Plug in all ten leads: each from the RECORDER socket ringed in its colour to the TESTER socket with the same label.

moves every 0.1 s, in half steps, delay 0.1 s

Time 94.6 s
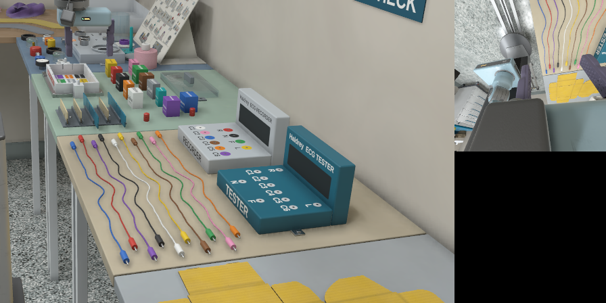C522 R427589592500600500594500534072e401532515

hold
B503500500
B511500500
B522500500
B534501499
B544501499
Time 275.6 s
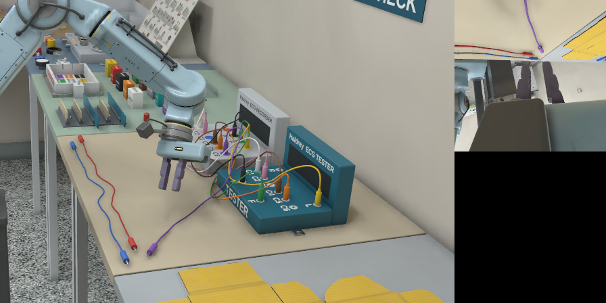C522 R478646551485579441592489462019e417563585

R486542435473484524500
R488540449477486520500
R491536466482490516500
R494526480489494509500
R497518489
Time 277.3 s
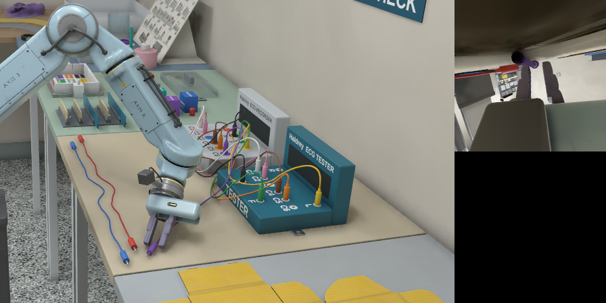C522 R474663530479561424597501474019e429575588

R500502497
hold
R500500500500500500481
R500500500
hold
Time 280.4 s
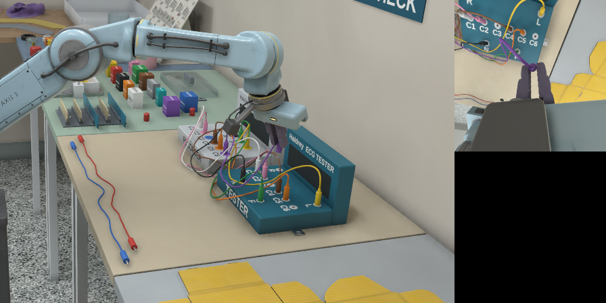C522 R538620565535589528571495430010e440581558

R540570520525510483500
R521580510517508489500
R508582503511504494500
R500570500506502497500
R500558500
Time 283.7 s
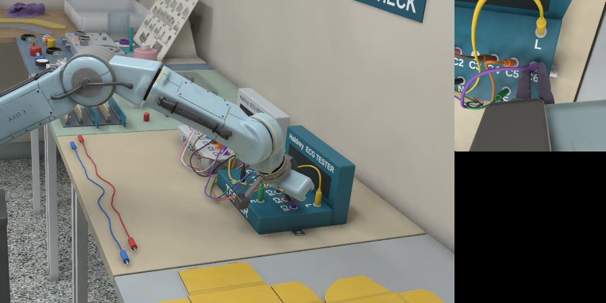C522 R546651569546579541566500425016e444587553

hold
hold
hold
R487486493494498500500
R470470485487494501500
R449458478479488504500
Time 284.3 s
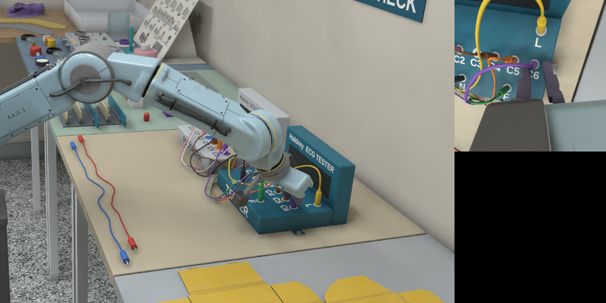C522 R543648567545581538567497426019e442583554

R436460476472482509500
R432466478468480510500
R435476480466480509500
R436484482466480509500
R435488483466480509500
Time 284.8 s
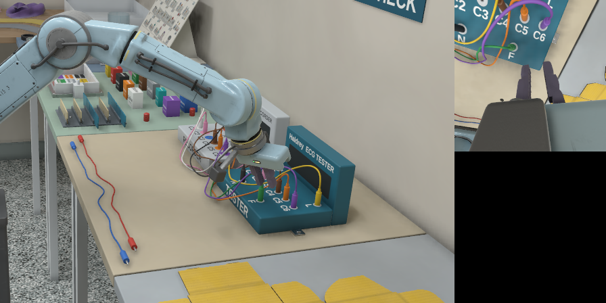C522 R525640561534592520579483441019e430570559

R435492483466480509500
R433494482466480509500
R433496482466480509500
R435500483466480509500
R433502482466480509500
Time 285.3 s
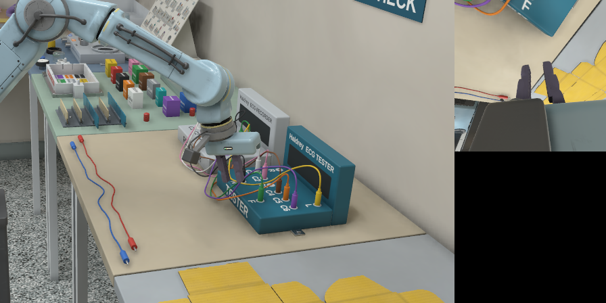C522 R508638556525597496590475464019e418560566

R436502482466482509500
R435504483466482509500
R435506483466480509500
R435508483468480510500
R436508482468482510500
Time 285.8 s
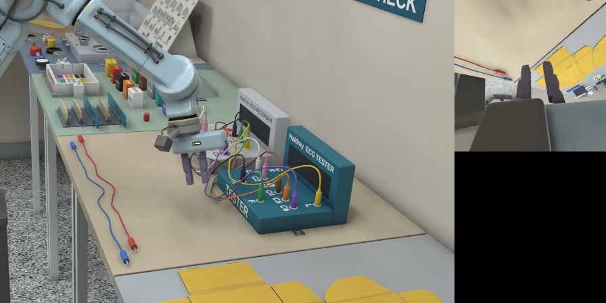C522 R492639552521594473596474486019e409555571

R438512483468482507500
R439514482468480507500
R439518482466480509500
R441520480466482509500e476494521
R443524483466482509500e480498523
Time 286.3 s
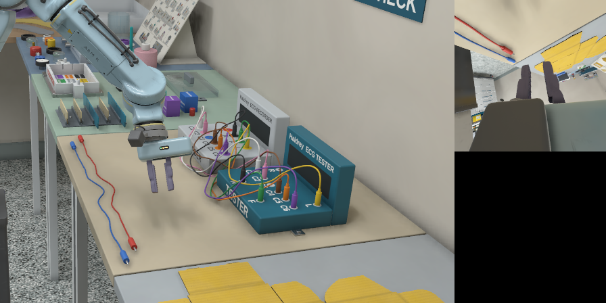C522 R473644546522582447598483513019e398551578

R446528480466480509500e489504531
R452536480466480509500
R460542480469482509500
R473544482473484507500
R486538483479488504500
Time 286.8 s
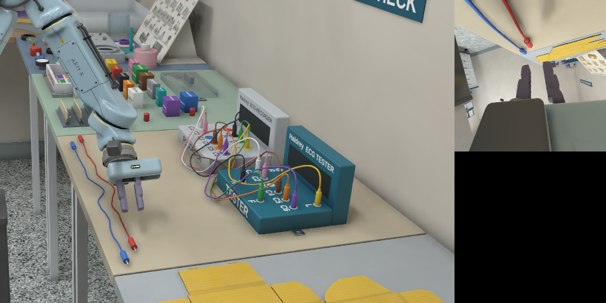C522 R462653541527566430594497533019e400555590

R494530486486492503500
R500520492
R500508494
hold
R500500500
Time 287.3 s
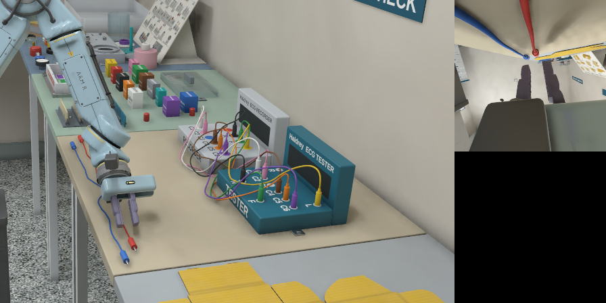C522 R461658539528562427593500536019e404559595

hold
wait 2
R507512487500502500500
R514522477500504500500
R515526473
R511520475
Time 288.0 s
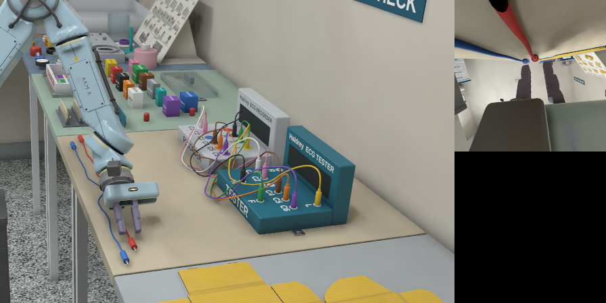C522 R463662535527562426594500534019e409563596

R507514482
R503506492
R501502499
hold
R500500500500500500481
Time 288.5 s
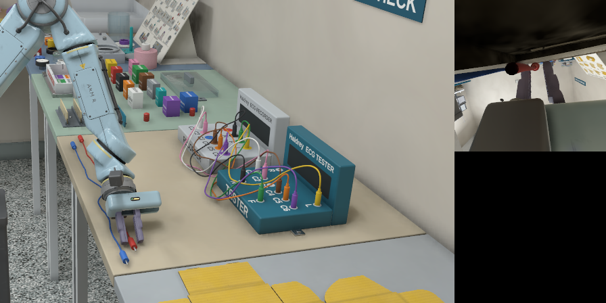C522 R464663533527562426594500534019e412564596

hold
hold
hold
hold
hold
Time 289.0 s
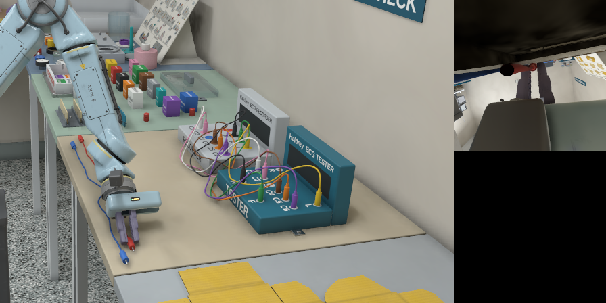C522 R464663533527562426594500534011e412564596

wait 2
R503480503503504497500
R507456507508508494500
R513436516518514490500
R524426527524520487500
R534424539528524486500
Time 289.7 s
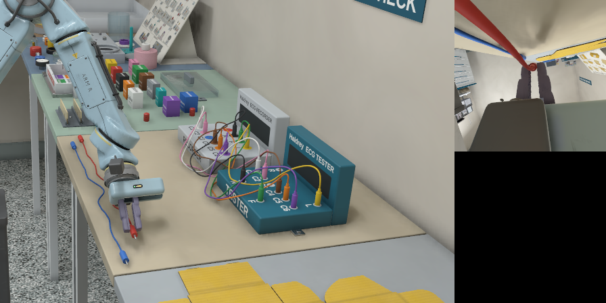C522 R466653535525567430596492527011e402555586

R544430549528524486500
R550438555527524484500
R554444559527524484500
R557450562527522484500
R558456563527522484500
